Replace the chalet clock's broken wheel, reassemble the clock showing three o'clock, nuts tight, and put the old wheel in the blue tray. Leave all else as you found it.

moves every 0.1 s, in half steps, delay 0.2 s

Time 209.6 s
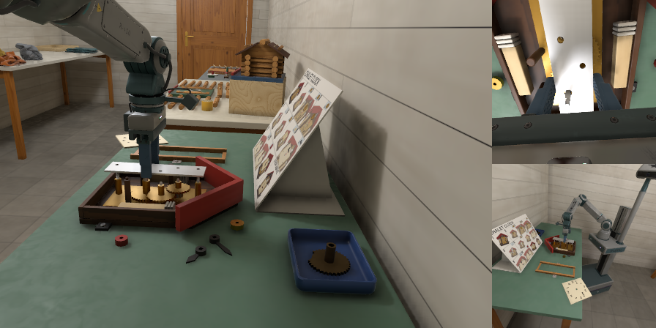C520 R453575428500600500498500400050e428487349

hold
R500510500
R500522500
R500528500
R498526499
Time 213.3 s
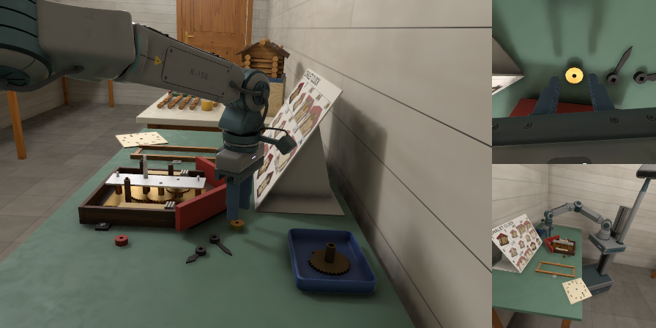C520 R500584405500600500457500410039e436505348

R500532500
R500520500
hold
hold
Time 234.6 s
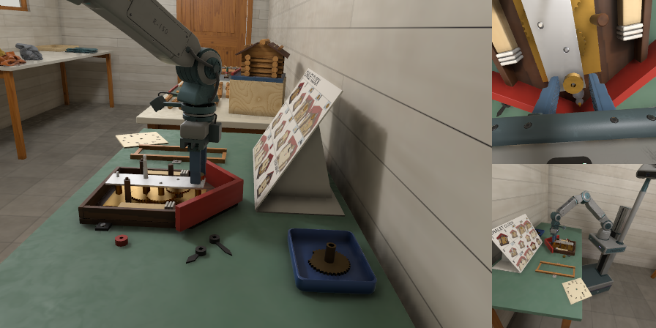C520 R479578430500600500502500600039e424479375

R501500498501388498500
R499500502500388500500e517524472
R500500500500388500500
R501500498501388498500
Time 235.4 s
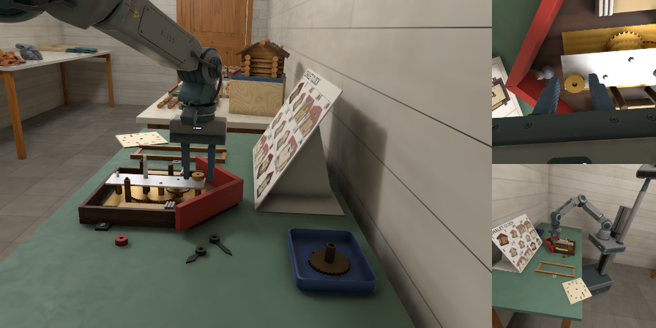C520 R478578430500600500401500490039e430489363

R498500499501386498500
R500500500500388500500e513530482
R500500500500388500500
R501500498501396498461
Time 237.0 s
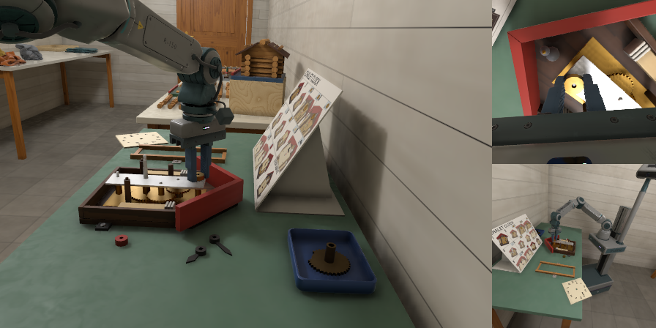C520 R479578430500600500423501436024e432493360

R500500503500612503500e489476522
R500500503499614502500
R502502504499614502500
R503502503502612501500e487482524
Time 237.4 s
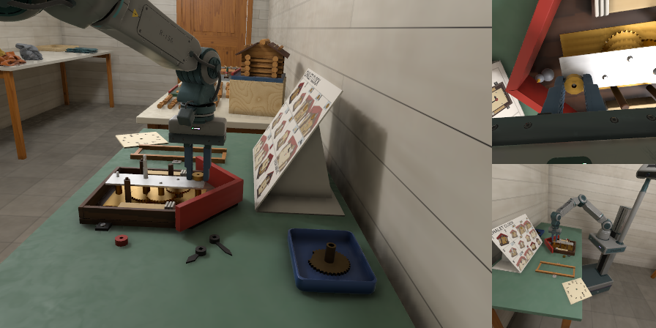C520 R478578430500600500401500516024e429487364

R503502503500612500500
R503502503500614500500
R503502503500614500500e486482525
R503502503500612500500
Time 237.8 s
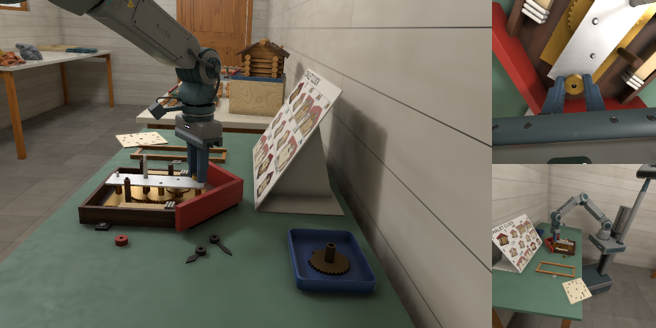C520 R478578430500600500446500584024e426482370

R503502503500612500500
R503502503500612500500
R502502501499614502500e485490529
R503502500499614502500
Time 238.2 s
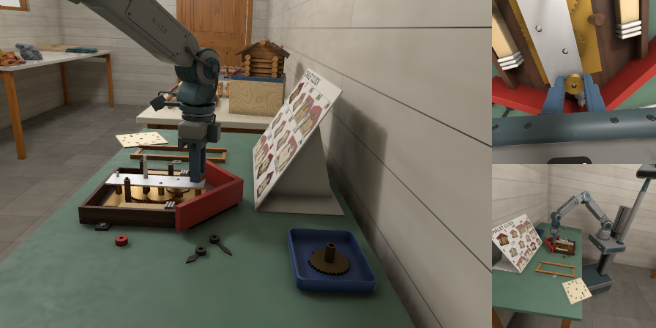C520 R478578430500600500528500596024e422478376

R503502500499612502500
R503504500499612502500
R503504500499614502500e486492531
R501504498499614502500
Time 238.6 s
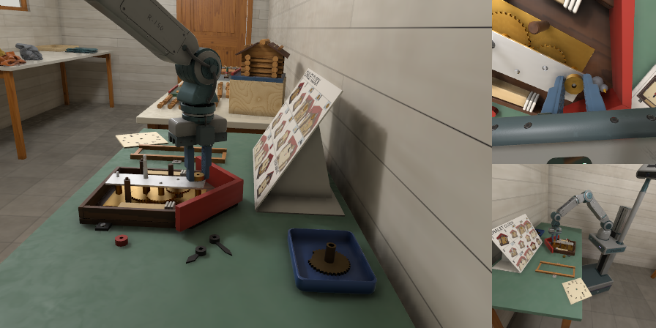C520 R478578430500600500590500543024e419475383

R501504498499612502500
R500504500499604502500e486498528
R500504500499566502500
R500504500499524502500
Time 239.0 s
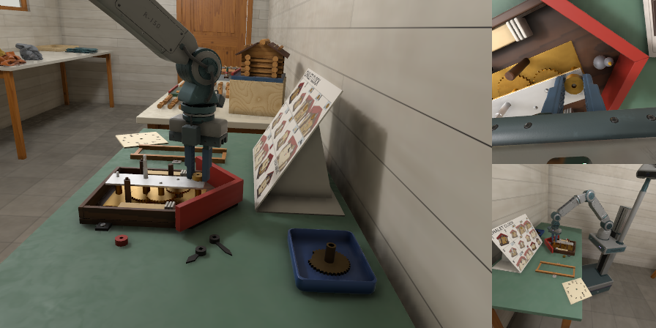C520 R479578430500600500592500460024e415473390

hold
hold
R500504500500498500515
hold
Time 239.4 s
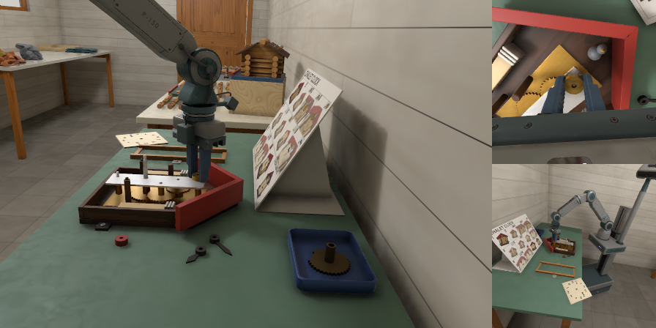C520 R479578430500600500576500435024e414473392

hold
hold
R498500499500492500500
R500500500500452500500
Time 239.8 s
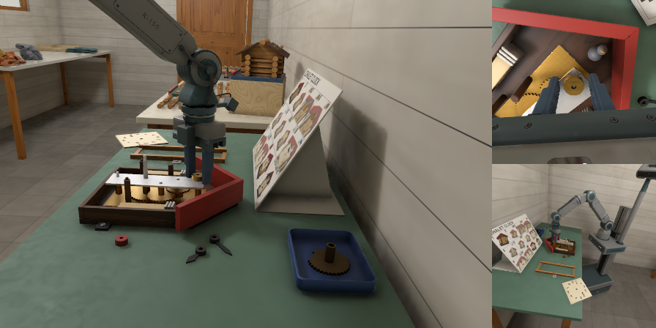C520 R479578430500600500576500435039e414473392

R500498500500410500500
R500500500500390500500
R498500499500386500500e519508463
R500500500500386500500
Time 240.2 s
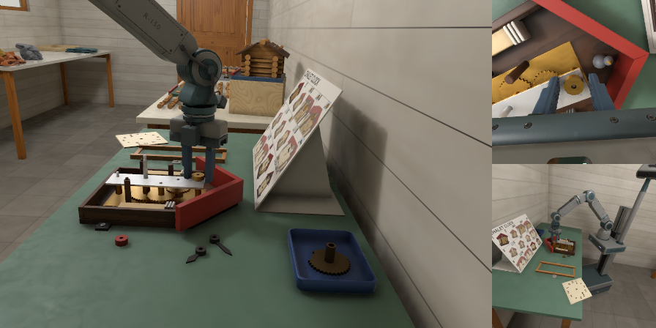C520 R479578430500600500597500475039e416473390

R501500498501386498500
R500500500501386498500
R498500499500386500500e519514466
R500500500500386500500
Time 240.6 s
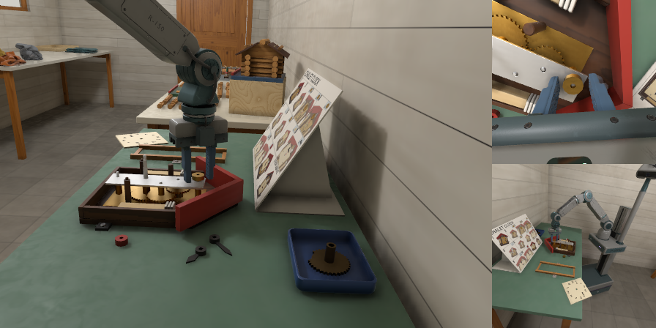C520 R479578430501600500582499557039e419475383

R502498501500388500500
R500498500500388500500e518520468
R500500500501386498500
R500500497501386498500
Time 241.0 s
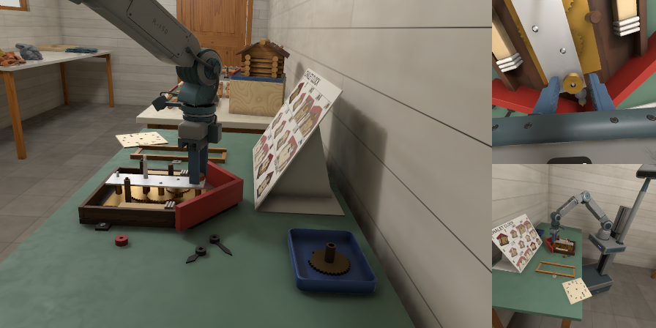C520 R478578430500600500511500599039e423478376

R500500500500386500500
R499500502500386500500e519526472
R500500500500386500500
R500500497501386498500
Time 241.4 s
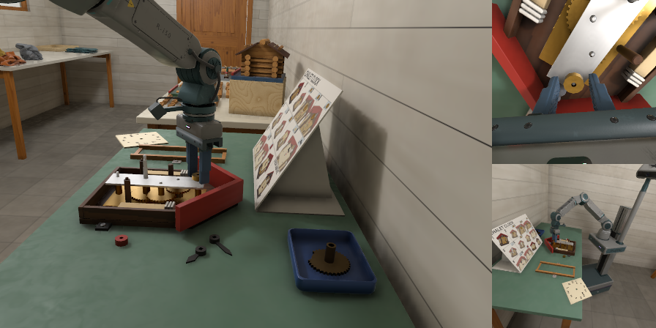C520 R478578430500600500440500580039e426482370

R500500500501386498500e515528473
R500500500500386497500
R500500500498386499500
R499500502500386500500e514530481
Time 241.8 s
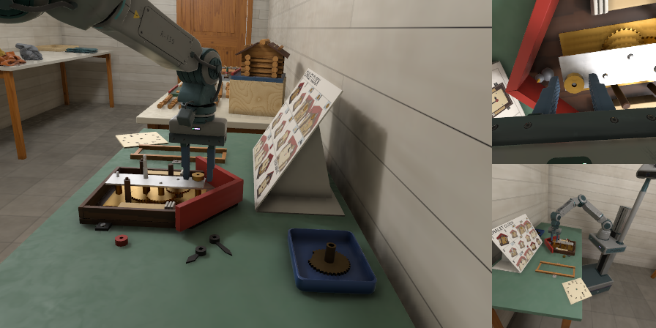C520 R479578430500600500400500496039e430488364

R500500500500394500461
R501500498501434498500
R499500502501476498500
hold
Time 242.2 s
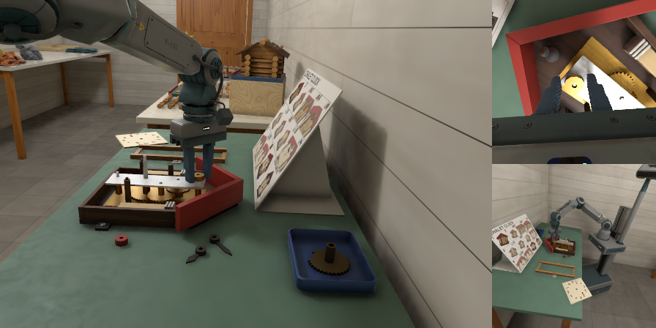C520 R479578430500600500428500431034e433494360

R502500501500508500500
R502500501500546500500
R502500501500586500500e492482512
R500500503500604500500
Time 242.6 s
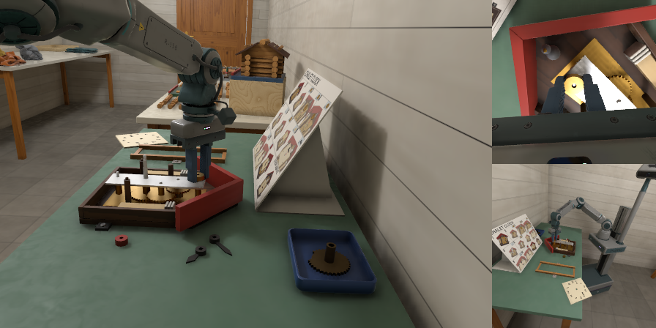C520 R479578430500600500434500425024e433494359

R500500503500606500500
R500500503499608502500e489478519
R500500503500608503500
R502502501502608501500
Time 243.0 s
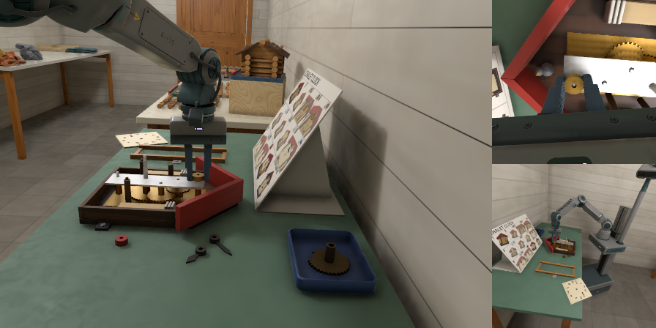C520 R478578430501600500400501494024e431489363

R502502501500610500500
R503502503500610500500e486482525
R503502503500608500500
R503502503502608501500
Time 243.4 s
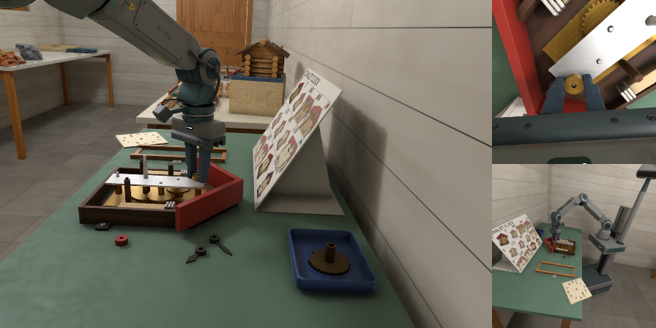C520 R478578430500600500420500561024e428484368

R503502503502608501500
R503502503500608500500e488484526
R503502503500608500500
R502502501500610500500
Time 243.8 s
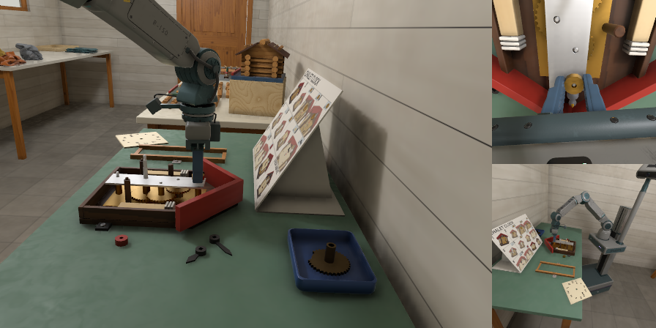C520 R478578430500600500488500599024e424480373

R502502501499610502500
R502502501500608503500e486492528
R502502501500608500500
R502504501500608500500
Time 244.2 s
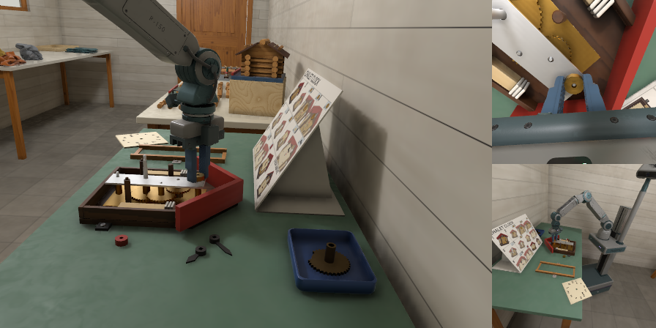C520 R478578430500600500563500577024e421476380

R503504500500608500500e488492529
R500504500499608502500
R500504500499602502500
R500504500500566500500
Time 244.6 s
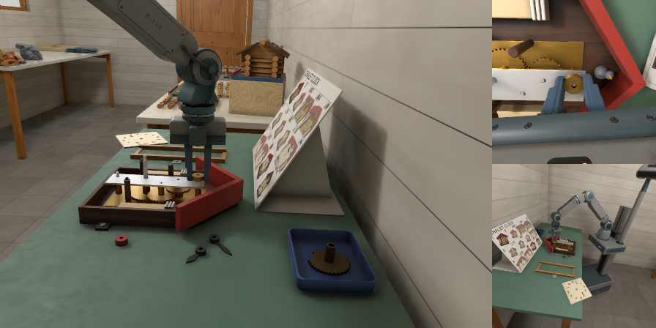C520 R478578430500600500600500500024e418474386

R501502498500526500500
hold
hold
R498502499500502500513
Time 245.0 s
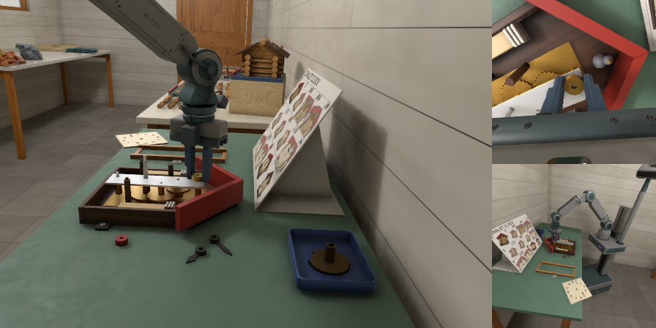C520 R479578430500600500593500462026e416473390

hold
hold
hold
R500496500
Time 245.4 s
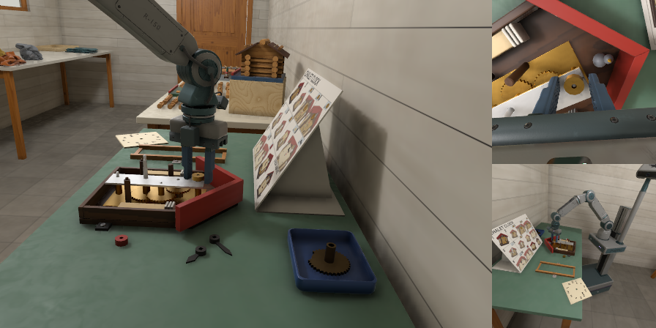C520 R478578430500600500592500461039e416473390

R500482500
R499466502500498500500
R494456510500484500500e488484489
R484456521500464500500e488484489
R474470533500436500500e491488492
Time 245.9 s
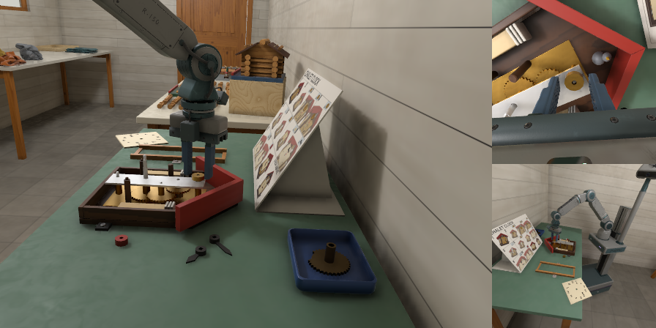C520 R478575430500600500592500462039e414472389

R466482542500410500500e494494495
R463494545500400500500e500500497
R462498546500398500500e504502498
R461500548500396500500e506506500
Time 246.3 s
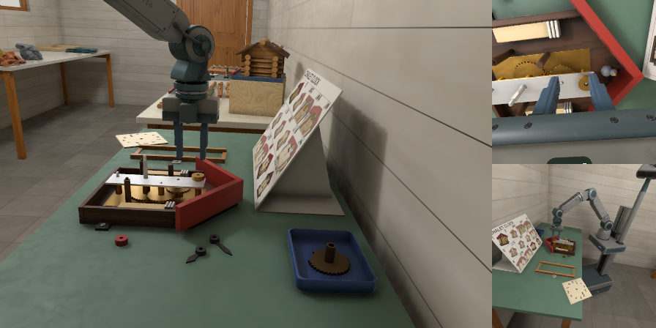C520 R473568437500600500600500506039e412469388

R461504548500396500500e508510499
R462508546500398500500
R463510548503398500500
R462514549502398501500
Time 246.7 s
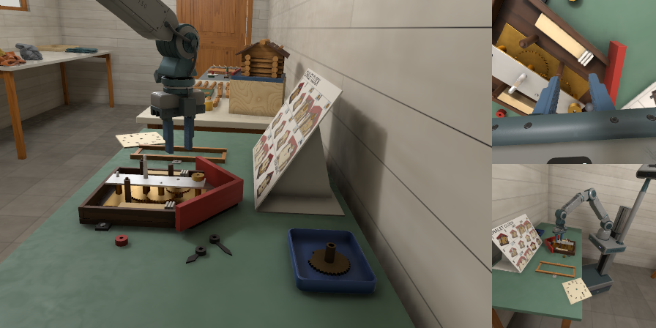C520 R465568447500600499567500575039e413471388

R462516546500398500500
R463522545501398498500e522528508
R466528542501398498500e526534507
R469538539500400500500e528538511
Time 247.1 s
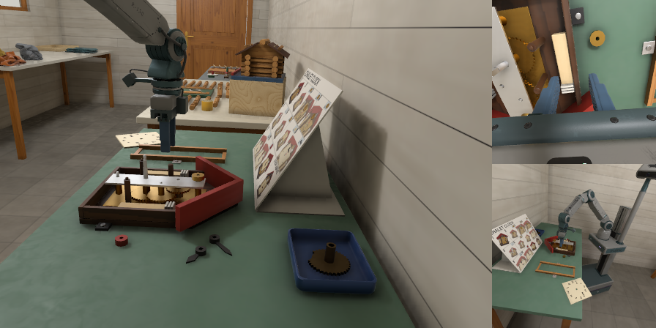C520 R458570456500600500506500600039e416474390

R470544537500406500500
R479544527502436501500
R489538512502468501500
R496522505500488500500
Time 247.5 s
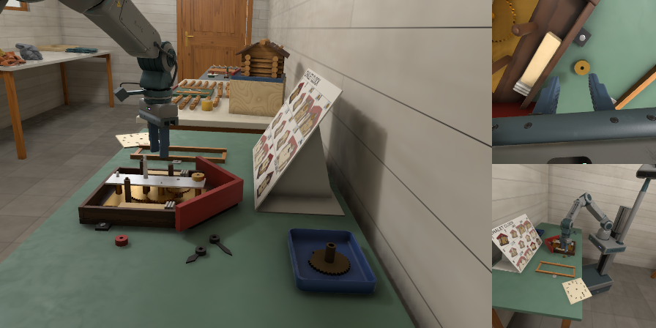C520 R450579466500600500429500571039e422482392

hold
hold
hold
R501514498
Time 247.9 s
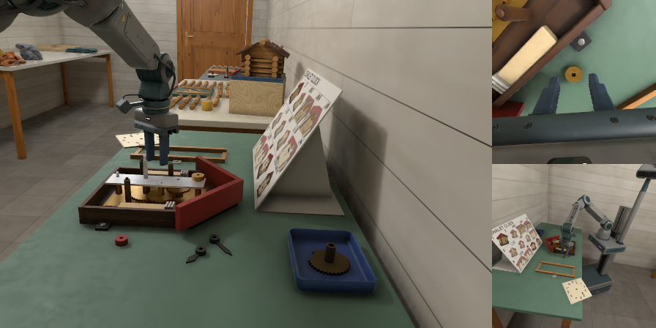C520 R448584468500600500419500559039e424486394

R500530500
R500538500
R500534500
R498520499
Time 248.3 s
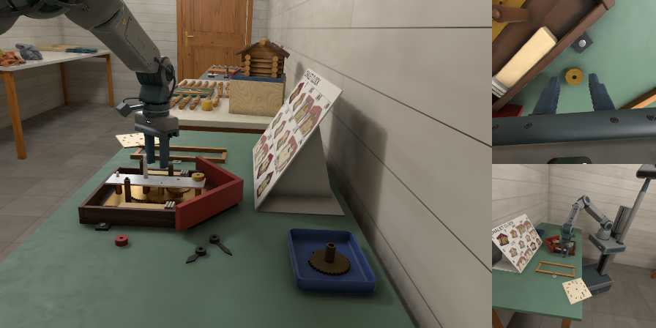C520 R448586468500600500420500559039e424487395

hold
R501500498
R501498498500500500461
hold
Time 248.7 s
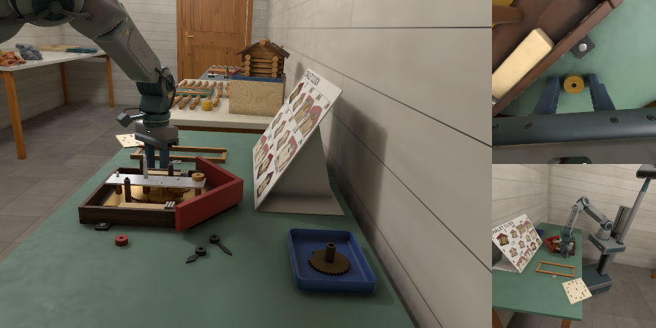C520 R448592468500600500420500559039e425489396

R500500500
hold
hold
hold
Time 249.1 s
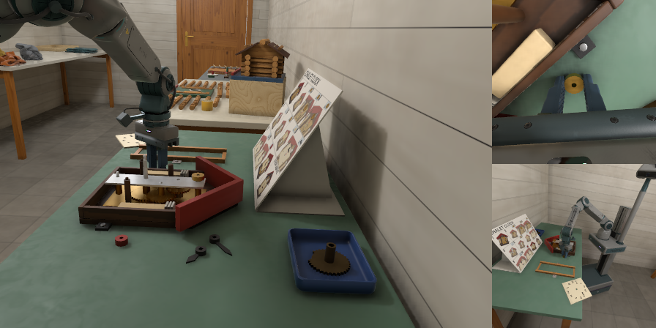C520 R448592468500600500420500559024e425489396

R498480499500498500500
R498458496501488498500e495482482
R495436485501454498500e498476463
R493424472500420500500
R487426460500400500500
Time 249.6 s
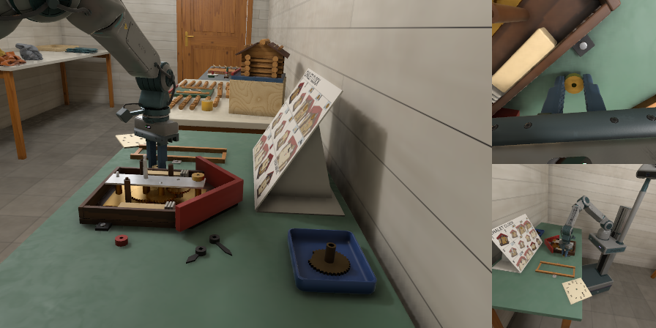C520 R448587468500600500417500556024e424487394

R482436447500392500500e498474426
R479448436500388500500e500480418
R477460426500388500500e499484414
R472476422500390500500e500492412
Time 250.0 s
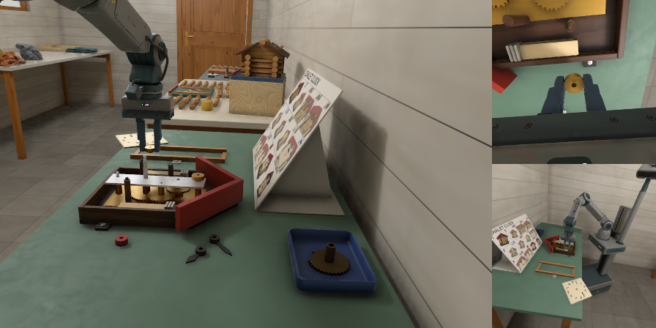C520 R445572459500600500400500490024e424481381

R474490421500390500500e501502411
R473506418500392500500e503512412
R474518424500400500500e506520417
R481526446500430500500e506522444
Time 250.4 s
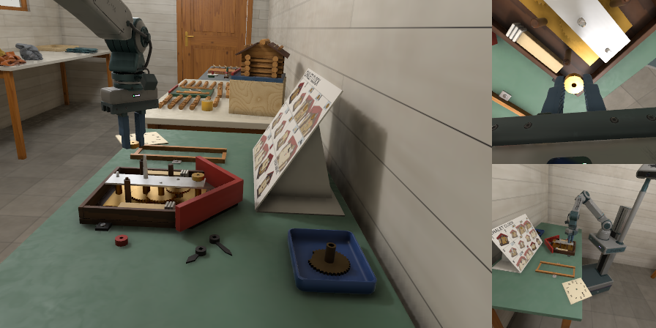C520 R440566443500600500440500420024e424479362

R490530470500464500500e507518471
R495520488e505510491
hold
R500500500500500500500
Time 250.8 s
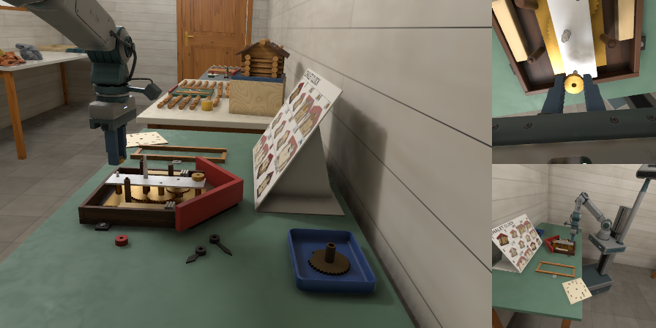C520 R436572431500600500489500401024e425483349

hold
R500502500
R500510500
R500520503
R500524503
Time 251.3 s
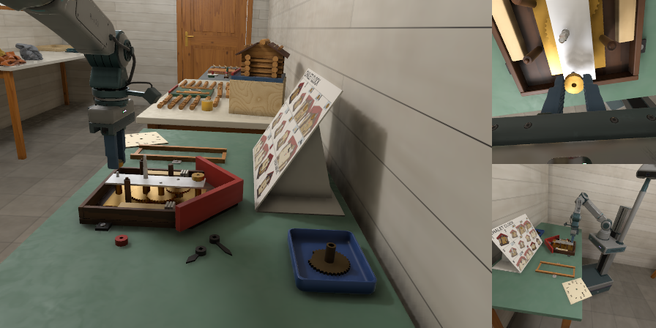C520 R436573430500600500491500400024e425483349

R499522502
R498512499
R500504500
hold
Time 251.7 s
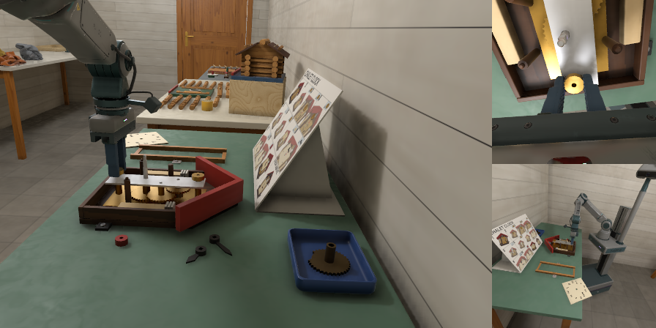C520 R436577431500600500490500400024e427485350

hold
R500504500500548500500
R500504500500596500500e481470518
R500504500500614500500
R500504500500616503500
